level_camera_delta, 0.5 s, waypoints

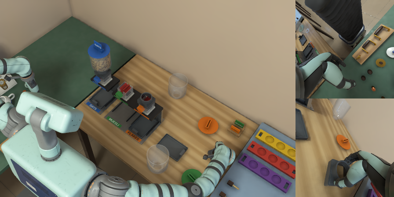R 334 1431 719, 0 100 0, 21 0 98, 51, tips 13 9 104, 18 72 105, 3 72 105. L -593 1258 981, -40 84 37, -66 -54 52, 31, tips 13 -9 104, 12 -69 105, 5 -37 62. Base. Camera 1478, -1 80 60, 100 1 0

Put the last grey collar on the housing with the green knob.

R462389525500488500486t500517498i500490499m500493499 L500500500500500500501t500500500i500500500m500500499 B500500500
